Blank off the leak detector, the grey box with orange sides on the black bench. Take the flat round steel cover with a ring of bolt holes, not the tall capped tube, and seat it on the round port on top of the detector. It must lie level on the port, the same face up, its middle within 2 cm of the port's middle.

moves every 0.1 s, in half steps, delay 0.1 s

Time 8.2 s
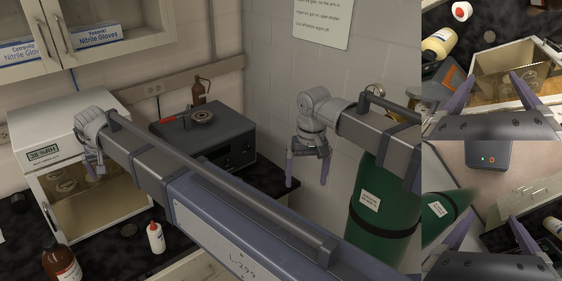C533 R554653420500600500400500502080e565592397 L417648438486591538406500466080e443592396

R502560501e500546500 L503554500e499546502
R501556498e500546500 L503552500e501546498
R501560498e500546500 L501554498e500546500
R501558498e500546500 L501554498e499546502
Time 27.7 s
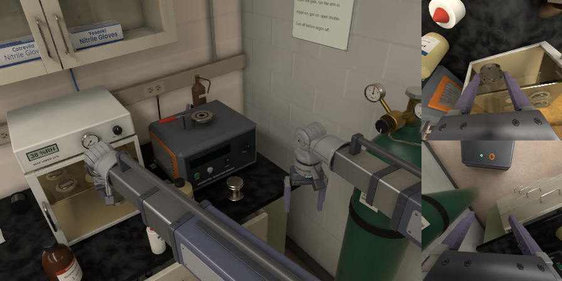C533 R554676420500600500400500502080e565614397 L416670439485590541406500466055e442614395

R503440500e500454500 L503442500e500454500
R500438500e500454500 L501440498e500454500
R500440500e500454500 L501440498e501454498
R501438498e500454500 L501438498e503454497
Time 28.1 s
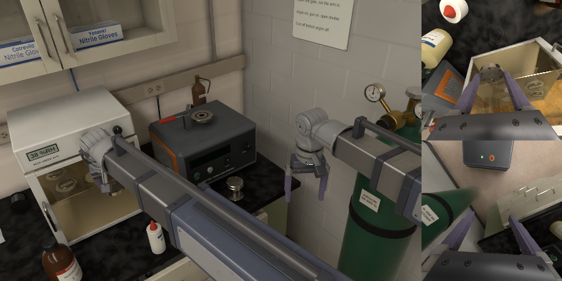C533 R554666420500600500400500502080e565604398 L416660439485590541406500466055e442604395

R503440500e500454500 L503442500e500454500
R503446500e500454500 L503448500e499454504
R503456500e500458500 L503458500e498458506
R501472498e500474500 L501470498e498474506
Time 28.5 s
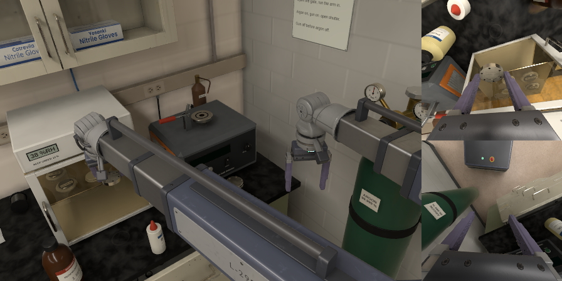C533 R554656420500600500400500502080e565594398 L416650439486590540406500466055e442594395

R501488498 L501486498
hold
hold
R503500500
hold
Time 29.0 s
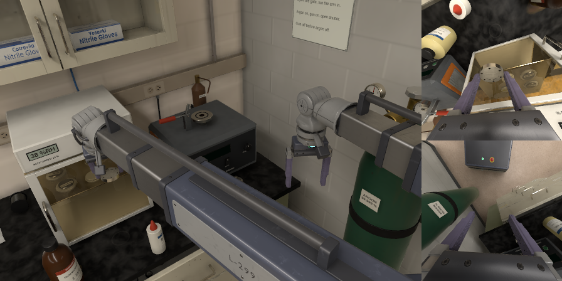C533 R554653420500600500400500502080e565591397 L415648439486591540406500466055e442591396

hold
L522496509500498500500
L542496521502496501500
L564494533502494501500
L578492542502494501500
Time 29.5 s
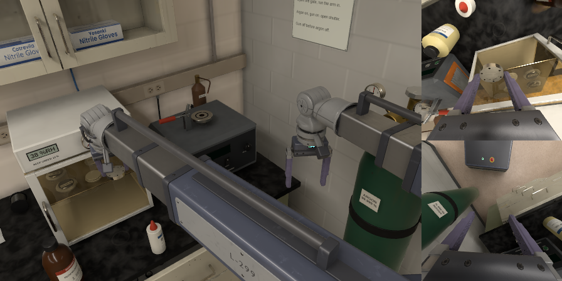C533 R554654420500600500400500502080e565591398 L421648442485590540407500464055e446591397

L590492550504492501500
L596490558506490502500
L599488563507488504500
L598488565509486502500
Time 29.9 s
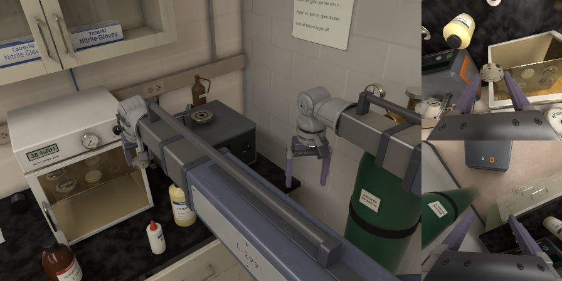C533 R554653420500600500400500502080e565591398 L439647453480589541409499458055e462591404

L593488566509486502500
L591488569507486504500
L590488574507486504500
L589488578507486504500
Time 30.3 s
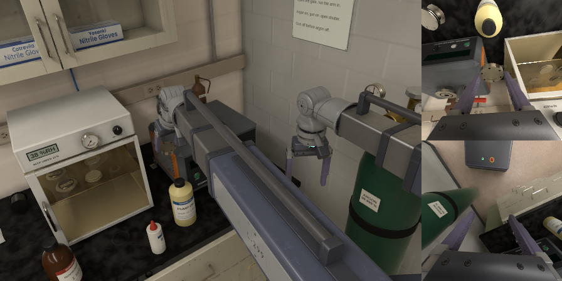C533 R554654420500600500400500502080e565591398 L455645465475586543413500450055e481591415

L582490580506486502500
L579492583504488501500
L574494589503488500500
L568494592502488501500
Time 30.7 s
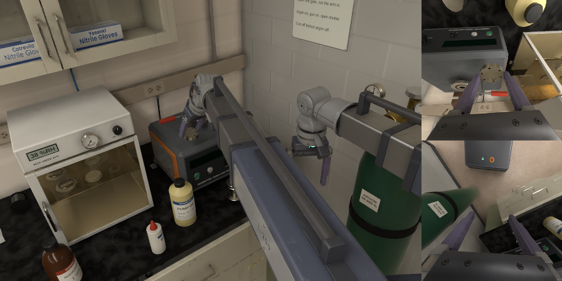C533 R554654420500600500400500502080e565591398 L474644484468584544419500441055e498591430

L557496598502488501500
L545496603500488500500
L525500602498490499500
L507502594497494497500
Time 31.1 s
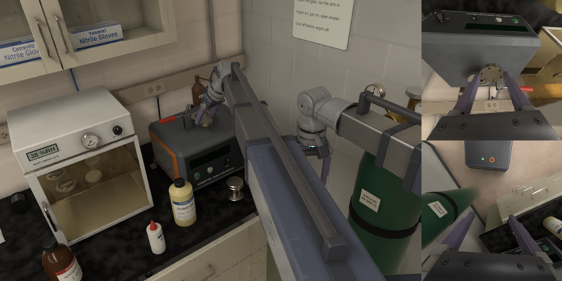C533 R554654420500600500400500502080e565591398 L485644505464584541425500434055e510591451

L491504577495498493500
L481508558494498492500
L480510538491500492500
L484508524491500492500
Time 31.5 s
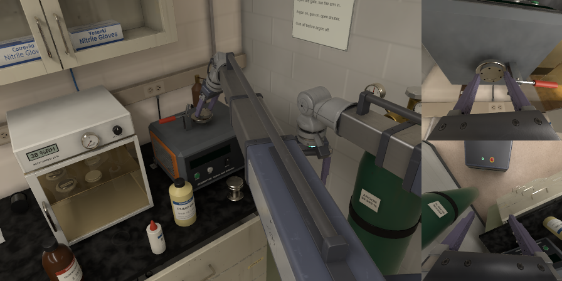C533 R554654420500600500400500502080e565591398 L483646520467587536427500432055e508591471

L491506511492500493500
L495504503492500493500
L499504502494500495500
L500502500495500496500
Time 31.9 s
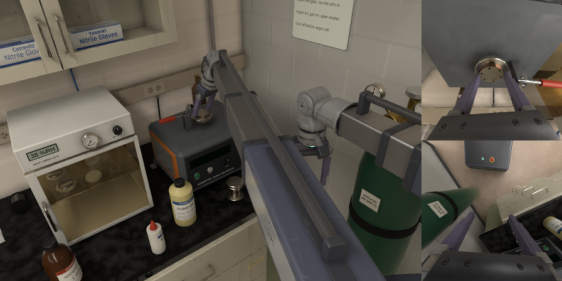C533 R554654420500600500400500502080e565591398 L481648523471591531427500432055e503591478

L501500498497500497500
hold
hold
R500498500 L501496498500500500500
hold
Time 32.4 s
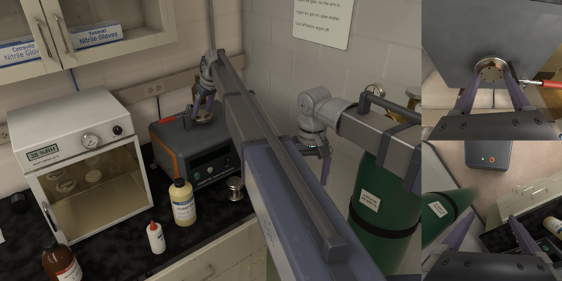C533 R554653420500600500400500502080e565591398 L481648523472591530427500432055e502591480

hold
hold
R501498498
hold
hold
hold
L501496498500500500511
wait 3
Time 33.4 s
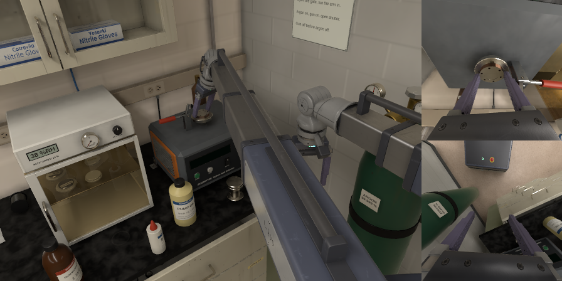C533 R554653420500600500400500502080e565591398 L481648523472591530427500432055e502591479

hold
hold
L503496497
L507496492502500501500
L513492485505500504500
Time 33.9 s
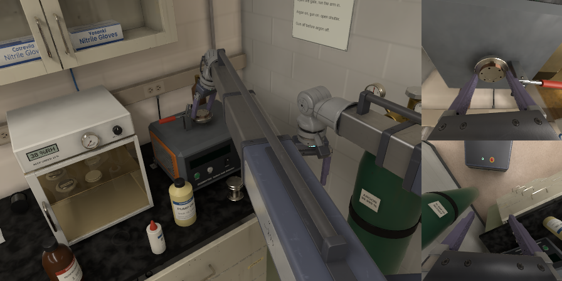C533 R554653420500600500400500502080e565591398 L481648523472591530427500432066e502591479

L525488471508500507500
L538484456509500508514
L554484441511500509500
L566484428509500508500
